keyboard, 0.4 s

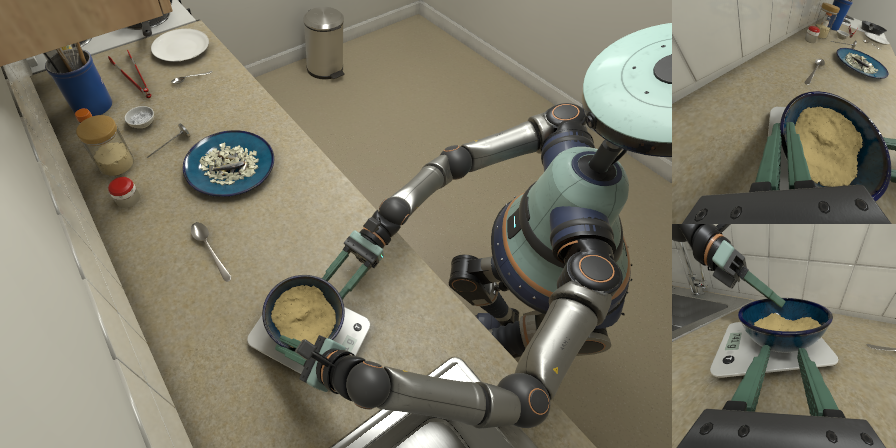R -14 856 446, -63 27 -73, -76 1 65, 40. L -102 828 315, -66 57 49, 41 -28 87, 7. Camera 908, 0 81 59, 100 0 0

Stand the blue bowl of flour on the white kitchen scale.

R> x1 L> f1 z13
